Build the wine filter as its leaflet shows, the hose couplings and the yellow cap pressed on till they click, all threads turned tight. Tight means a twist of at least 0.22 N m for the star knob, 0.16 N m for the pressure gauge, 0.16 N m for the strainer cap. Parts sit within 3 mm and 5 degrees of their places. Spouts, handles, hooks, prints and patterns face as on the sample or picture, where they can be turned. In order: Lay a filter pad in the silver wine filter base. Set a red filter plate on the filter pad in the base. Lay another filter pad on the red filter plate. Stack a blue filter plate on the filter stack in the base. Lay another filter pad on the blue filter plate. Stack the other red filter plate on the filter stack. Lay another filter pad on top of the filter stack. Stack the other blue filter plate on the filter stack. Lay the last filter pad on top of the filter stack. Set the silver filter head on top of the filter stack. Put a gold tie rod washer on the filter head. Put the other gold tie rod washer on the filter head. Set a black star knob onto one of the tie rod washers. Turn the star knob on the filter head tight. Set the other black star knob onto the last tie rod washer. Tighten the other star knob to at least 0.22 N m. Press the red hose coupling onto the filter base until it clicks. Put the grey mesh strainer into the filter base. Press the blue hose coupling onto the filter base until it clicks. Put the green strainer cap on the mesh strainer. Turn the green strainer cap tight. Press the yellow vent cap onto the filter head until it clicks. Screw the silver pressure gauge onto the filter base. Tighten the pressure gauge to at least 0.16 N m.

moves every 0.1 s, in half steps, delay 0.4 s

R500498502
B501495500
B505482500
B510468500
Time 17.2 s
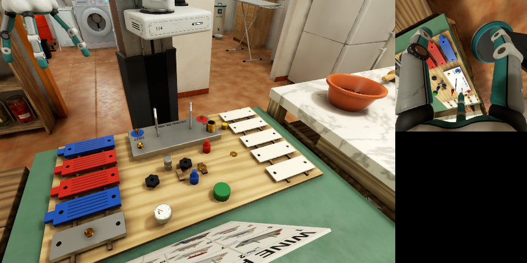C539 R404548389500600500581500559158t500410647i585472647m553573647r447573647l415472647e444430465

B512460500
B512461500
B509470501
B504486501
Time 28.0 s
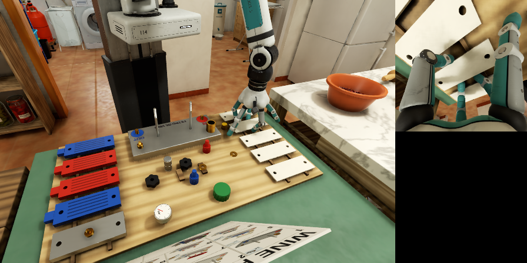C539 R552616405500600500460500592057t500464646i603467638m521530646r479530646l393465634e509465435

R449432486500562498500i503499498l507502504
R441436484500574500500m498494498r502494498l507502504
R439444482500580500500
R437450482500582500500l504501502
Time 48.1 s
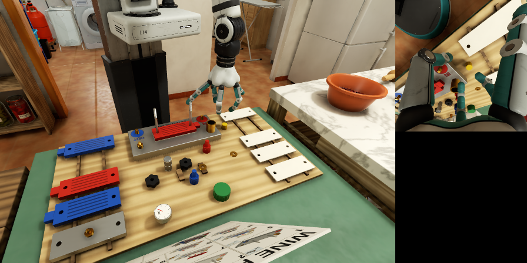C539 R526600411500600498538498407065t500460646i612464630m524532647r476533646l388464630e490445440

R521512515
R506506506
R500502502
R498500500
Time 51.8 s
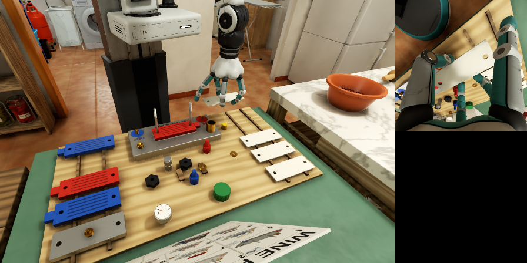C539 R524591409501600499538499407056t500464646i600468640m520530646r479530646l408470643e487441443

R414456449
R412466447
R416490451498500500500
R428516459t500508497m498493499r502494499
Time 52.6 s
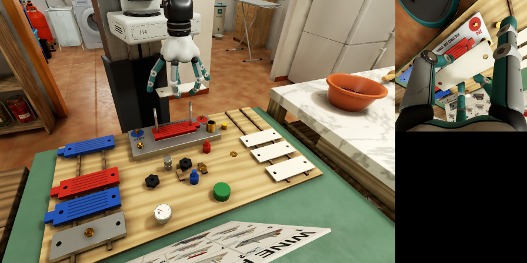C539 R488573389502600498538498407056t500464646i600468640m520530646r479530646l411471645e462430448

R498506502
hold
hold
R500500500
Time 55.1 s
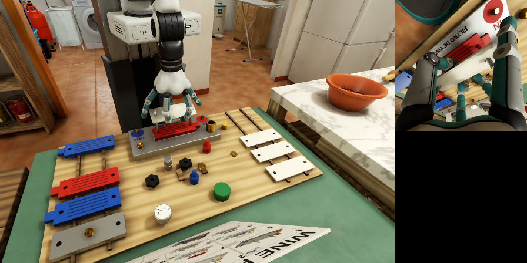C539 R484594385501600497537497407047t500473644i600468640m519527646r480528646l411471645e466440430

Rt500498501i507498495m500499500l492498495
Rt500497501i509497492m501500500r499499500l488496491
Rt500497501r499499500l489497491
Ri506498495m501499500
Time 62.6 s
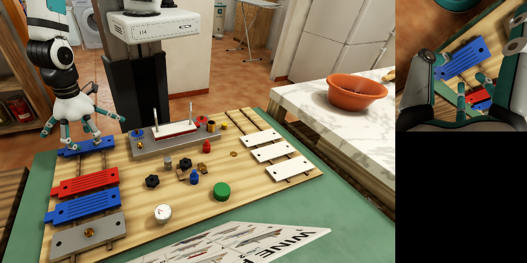C539 R417607370500600500538500407065t500459647i613463629m524533647r476533647l388464630e430453414

hold
hold
Rt500503500m499499500r501499500
Rt500506500m497496500r503496500
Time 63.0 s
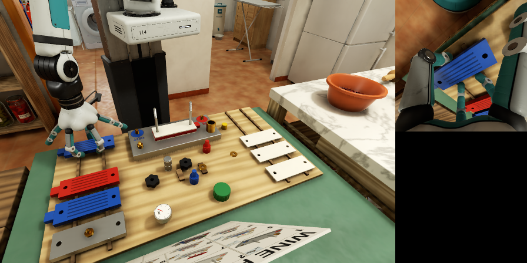C539 R417614370500600500537500407065t500459647i613463629m524533647r476533647l388464630e429458410

Rt500506500m497496500r503496500
Rt500506500m497496500r503496500
Rt500505498m498497499r502497499
Rt500513495i497501503m493491496r506491496l504501503
Rt500521491i494502505m489484493r510485493l506502505
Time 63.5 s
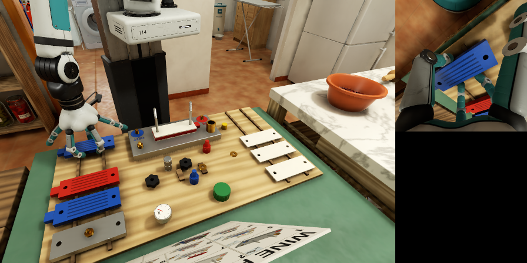C539 R417614370500600500537500407060t500463647i613463629m523531647r478531647l388464630e429459410

Rt500522490i494502505m489483492r511483492l506502505
Rt500523489i494502505m490483492l506502505
R500494502i494502505l506502505
R500486502i494502505m491483493r509483493l506502504
R502472504t500522490i494502504m491482493l506502504
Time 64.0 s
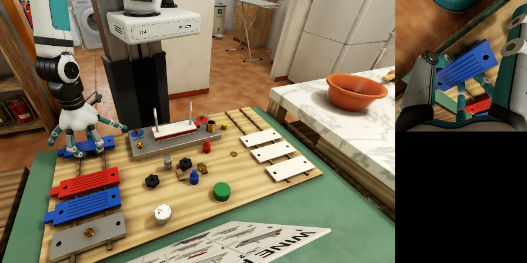C539 R418615370500600500537500407055t500465647i610464632m520530646r480530646l391465632e429459410

R510456506m492482493l507502504
R530438509i497501502l507502504
R551428514i495501503l507502504
R567426517
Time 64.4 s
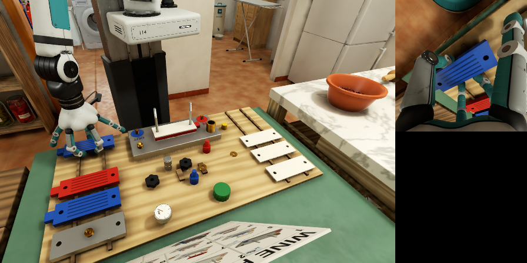C539 R417613370500600500537500407054t500466646i603467638m519530646r480530646l398467638e429458410

R575428521498500498500i497501502r508482493l505501503
R579430521
R583432523
R585436523m493481492
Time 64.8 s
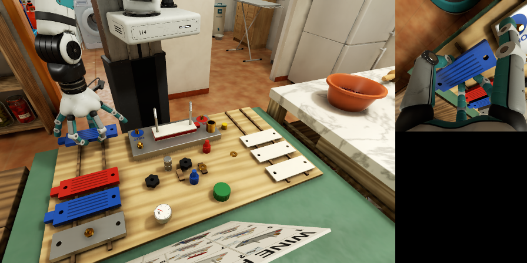C539 R422603371500600500537500407054t500466646i599468641m520530646r480530646l405469642e434448418

R587440523
R589444523
R593450524500500498500
R595460524r507482493
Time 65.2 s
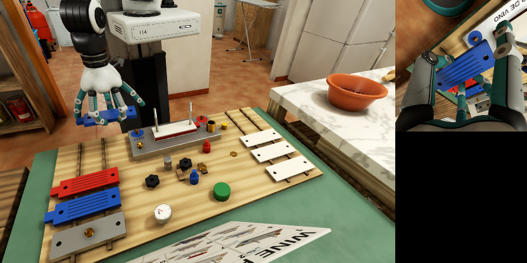C539 R441586376500600499537499407054t500466646i595469643m520530646r480529646l411471645e444437431

R595472524498498498500
R587498523
R575522517
R548540510m493481493r506481493
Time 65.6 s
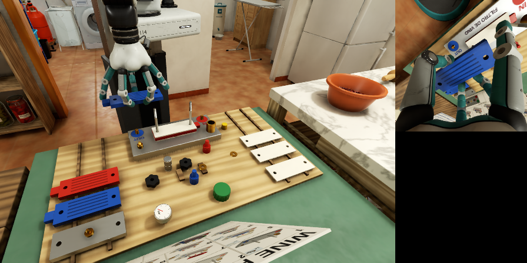C539 R458575380500600499537499407054t500465646i595469643m520529646r481529646l411471645e452431443

R522546505
R506532502
R500514500
R498504500
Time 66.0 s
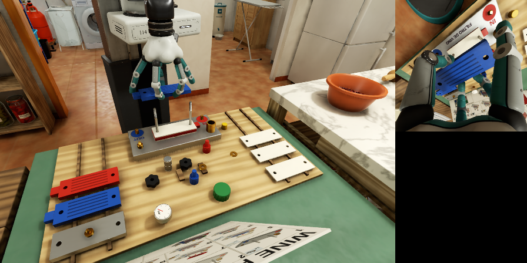C539 R480573385500600497538498407054t500465646i595469643m520529646r480529646l411471645e459430446

Rm494481493
hold
hold
hold
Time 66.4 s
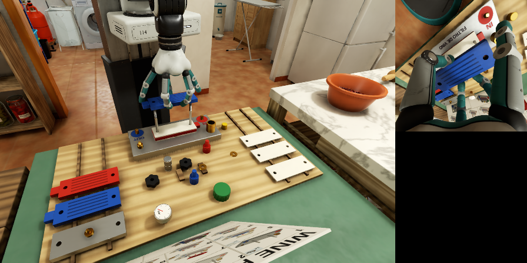C539 R484580386500600498538498408054t500465646i595469643m520529646r480529646l411471645e462433441

R496498502m495480492r505481493
hold
R496498500
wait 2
R498498502
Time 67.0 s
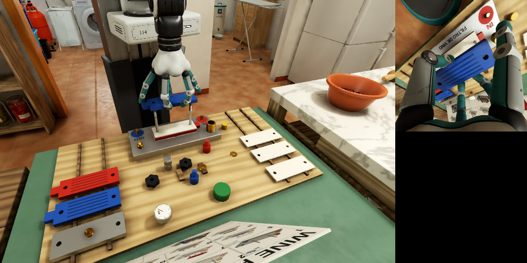C539 R484580386501600498538498408054t500465647i595469643m520528646r480529646l411471645e462433440

hold
R498502502
R500506502
R500510502
R500516502m495481493r504481493
R498524500
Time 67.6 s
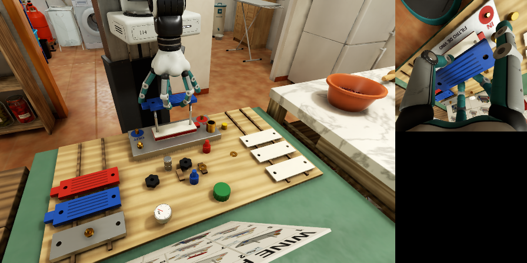C539 R483581386501600498538498408054t500465647i595469643m521528646r480528646l411471645e462433440

R498534500
R498536502
R498532504m497481493r504481493
R496520502
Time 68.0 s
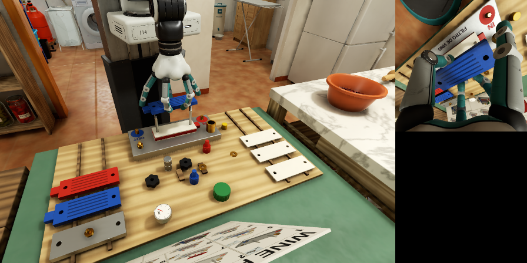C539 R484584386501600498538498408054t500464647i595469643m520528646r480528646l411471645e463435438

R496512502
hold
hold
hold
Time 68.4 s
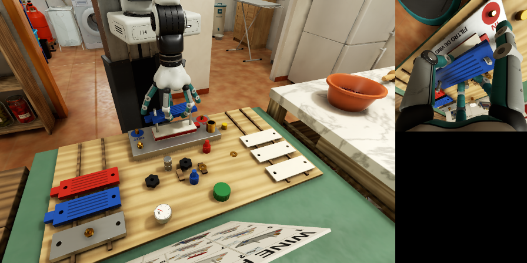C539 R484591386501600498538498407054t500464647i595469643m520528646r480528646l411471645e465438432

R498498502m498481493r503481493
R498496502
R496494502
hold
R496498502
R496500502
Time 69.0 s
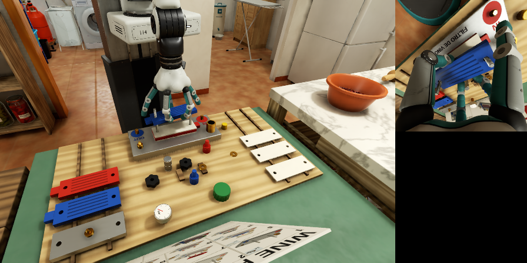C539 R484592386501600498538498407054t500464647i595469643m520528646r480528646l411471645e466439431

R496502502
R496504502m499480493r502481493
R496506502
hold
R496502502
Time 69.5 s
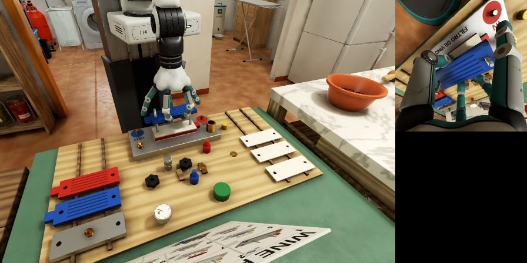C539 R484592386501600498538497407054t500464647i595469643m520528646r480528646l411471645e465439432

hold
hold
R498498502
R498496502
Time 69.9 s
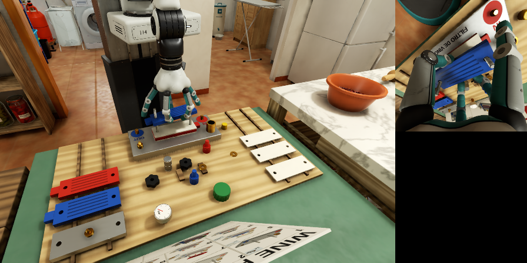C539 R484593386501600498538498407054t500464647i595469643m520528646r480528646l411471645e466440431

R496496502t500524489m500480493
R496496502
hold
R496498502
R496500500
Rm500480494r501481494
R498500502
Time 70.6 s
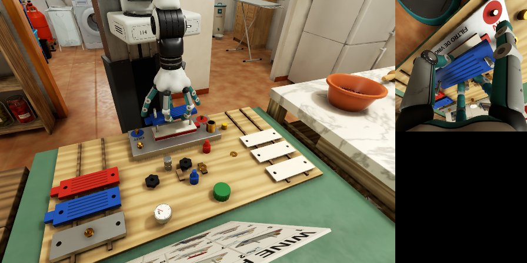C539 R484592386501600498538498407054t500464647i595469643m520528646r480528646l411471645e466439431

R498500502
hold
R496500504
hold
R494500504
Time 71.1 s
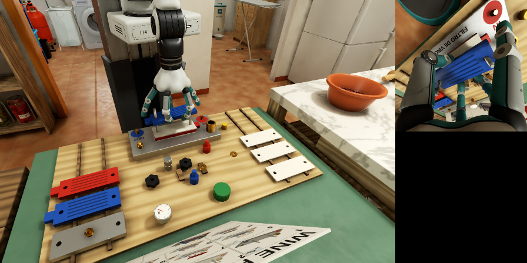C539 R484593386501600498538498407054t500464647i595469643m521528646r480528646l411471645e466439431

R494500502500500500500
R494500500
hold
R496500500
hold
R498500500
hold
R496502502m501480493r500481493
R496502502
R496504502
hold
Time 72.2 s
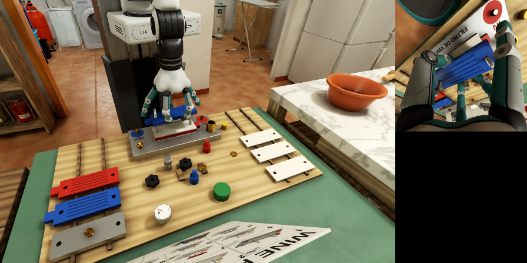C539 R484593385501600498537498407054t500464647i595469643m521528646r480528646l411471645e466440431

hold
hold
R496504502
R496512502
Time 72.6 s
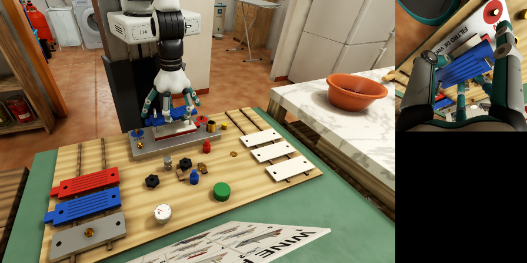C539 R484593385501600498537497407054t500464647i595469643m521528646r480528646l411471645e466440430

R496528502
R496540504
R496542504
R496536504
R498524504
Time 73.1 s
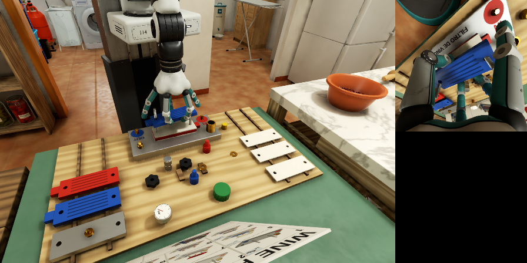C539 R484595385501600498537497407054t500464647i595469643m521528646r480528646l411471645e466441429

R498514504m502480494r499481494
hold
hold
hold
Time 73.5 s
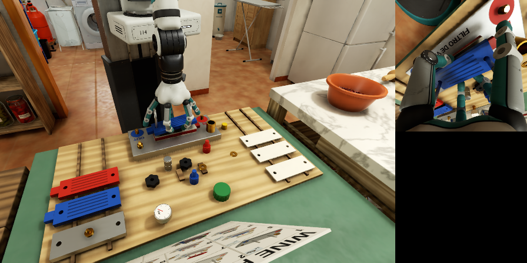C539 R484603386501600498537497407054t500464646i595469643m521528646r480528646l411471645e469446423

R496502502500498498500t500512496m498492497r502492498
Rt500501500m500499500r501500500
Rt500499500m501500500r499500500
Rm501500500r499500500
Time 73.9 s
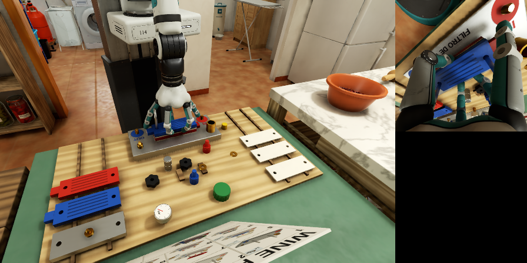C539 R484605386500600497537497407054t500464646i595469643m521528647r480528646l411471645e469447422

R498496502t500499500
R498488502m501500500r499500500
R500468502500502500500t500497499m503501499r497501499
R500450502m503501499
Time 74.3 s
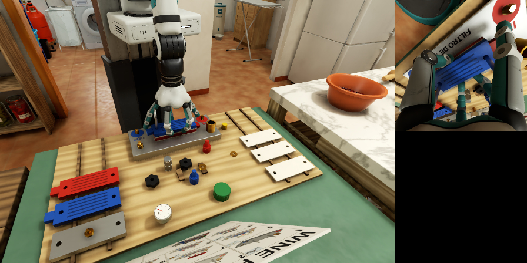C539 R484605386501600497538497408057t500463647i595469643m521530647r480530646l411471645e469447422

R506428502t500498500i503499498m502502499r498501500l496499498
R514412499i509497493l487496492
R532406501i513496490m500501500l484495490
R552412502i513496490m499500500l485495490
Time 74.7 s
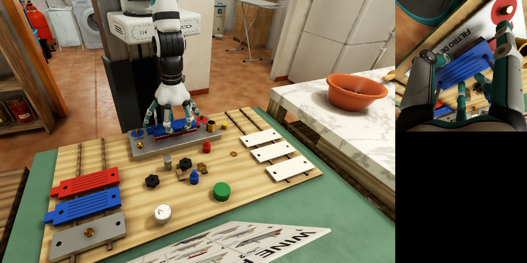C539 R484602386501600498538497407061t500461647i595469643m523531647r478531646l411471645e468445424

R576432501i509497493l489497492
R592456500502500500500i506498495r500501500l493498494
R602486500l495499496
R606508500l497499497
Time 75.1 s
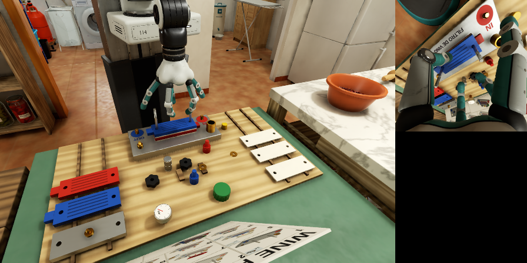C539 R487584386501600497537497407065t500459647i602467638m525533646r477532646l400467639e465435437

R604524500502498500500
R600534500
R596542500
R592548502
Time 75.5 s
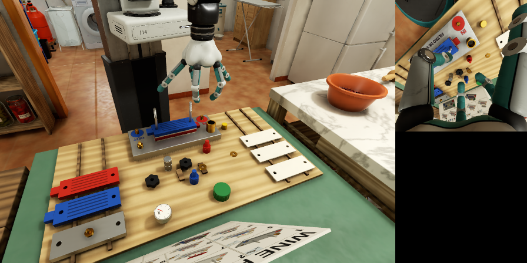C539 R507574386500600498537498407065t500459647i612464630m524533646r477532646l389464631e470434443

R590554503
R588560501502500498500
R580564499
R572564499
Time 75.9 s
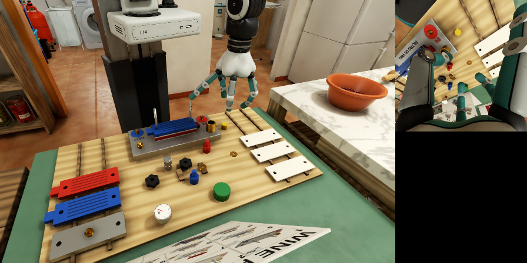C539 R530581386499600499538499407065t500459647i612464630m524533646r476533646l388464629e484443437

R554556500
R536546501
R516528501
R504514502
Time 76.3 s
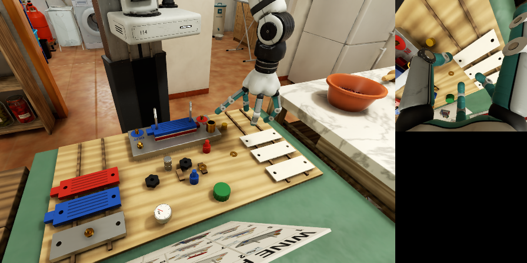C539 R550595386499600500538500407065t500459647i612464630m524533646r476533646l388463629e499457432

hold
hold
hold
hold
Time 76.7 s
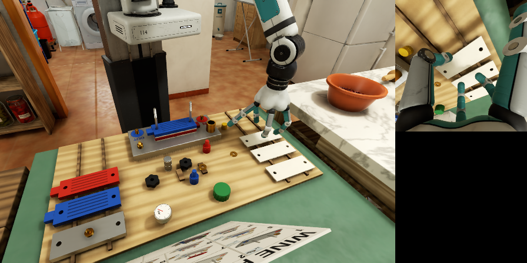C539 R559605386500600500538500407065t500459647i612464630m524533646r476533646l388463629e506467429

R498506498
R498518498
R496534498
R496542496500502500500
R498534498
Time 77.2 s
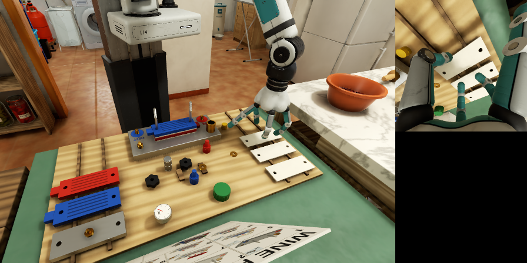C539 R559606386500600500538500407065t500459647i612464630m524533646r476533646l388463629e506467429

R498520500500500500500
hold
Rr500500501
R498498500
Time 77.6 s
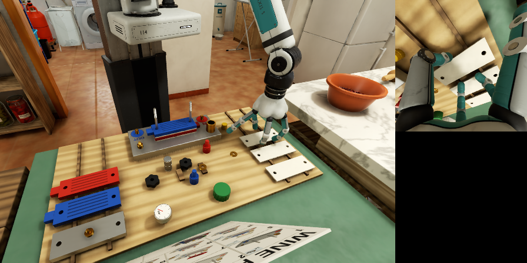C539 R559613385500600500537500407065t500459647i612464630m524533646r476533646l387463629e508472427

hold
Rt500501500r501499500
Rt500505500m498497501r503496500
hold
Rt500501500m500499500r501499500
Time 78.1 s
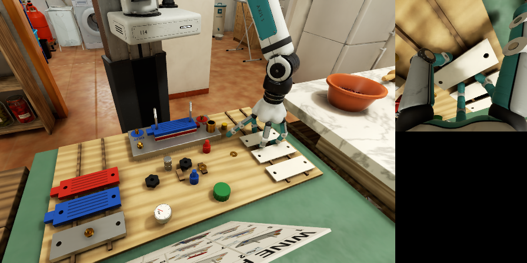C539 R559616385500600500537500407064t500459647i612464630m523532646r477533647l387463629e509474427

Rt500504499i499500501m498497499r502496499l502500501
Rt500507497i495502505m497495497r504494497l506502505
Rt500509497i494502505m496494498r504493497l506502505
R498494500i494502505l506502505
R498490500t500509497i494502505m497494498r503493498l506502505
R494476500i494502505l506502504
R488460500i494502505l506502504
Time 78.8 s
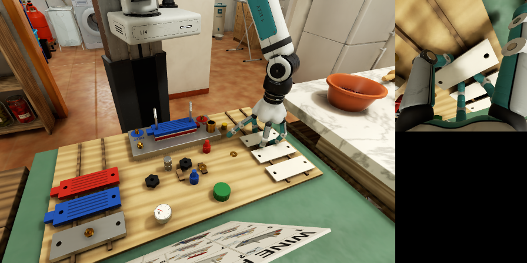C539 R559616385500600500537500407057t500463646i611464631m521530646r479530647l390464631e509474427

R468446501i496501503l506502504
R446440500l506502504
R426440499l507502504
R412442499500500500500l507502504
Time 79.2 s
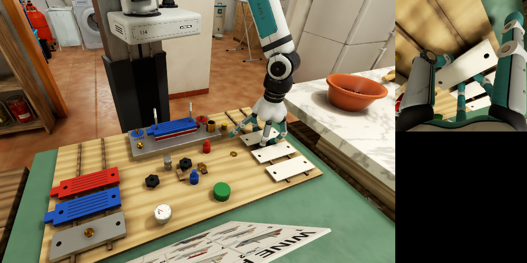C539 R559614385500600500537500407056t500464646i604466637m521529646r480529646l397466637e508473427

R406444502m498494499l506502503
R406448502498500500500
R404450500
R402452500
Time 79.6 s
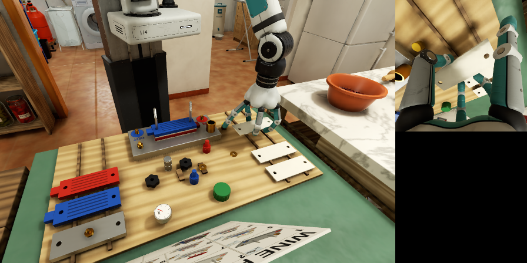C539 R549602385500600500537500407056t500464646i600467640m521529646r480529646l405469642e500460429

R400456500
R400460500
R400462500
R398466500498500500500
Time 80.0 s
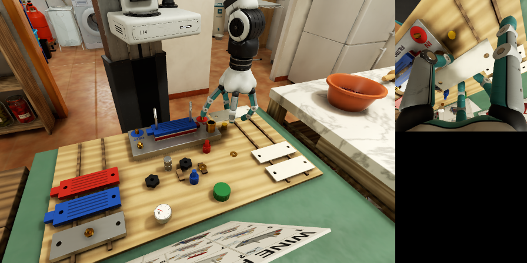C539 R531592385501600499537499407056t500464646i600467640m521529646r480529646l410471645e486447433

R398476500m498494498r502493498
R404486500
R424502499
R448518500
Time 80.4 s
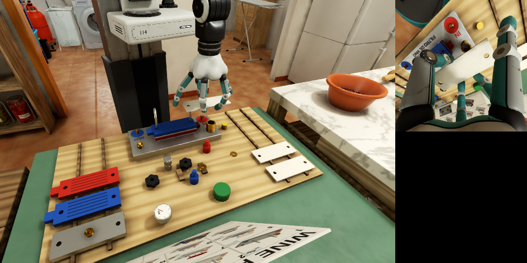C539 R506581385501600499537498407056t500464646i600467640m521529646r480529646l410471645e472437438

R474520501
R490512500
R498504502
R498500502
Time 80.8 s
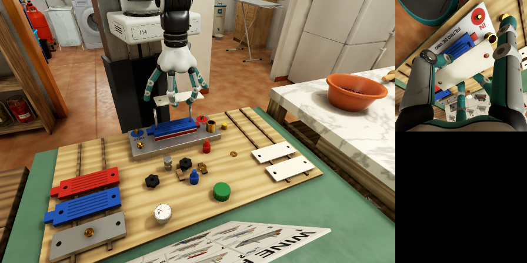C539 R486578385502600498537497407056t500464646i600467640m521529646r480529646l410471645e462433441

hold
hold
R500500500
R500504502
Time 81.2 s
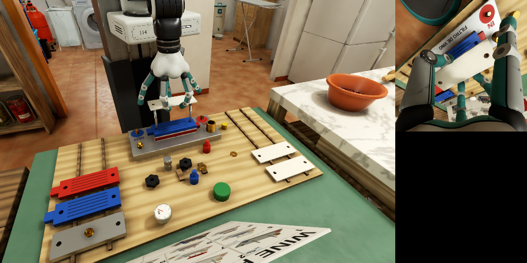C539 R483582385501600498537498407056t500464646i600467640m521529646r480529646l410471645e462434439

R498508502500498500500m499494498r501493498
R498512502
R498516500
R498518500
R498528502
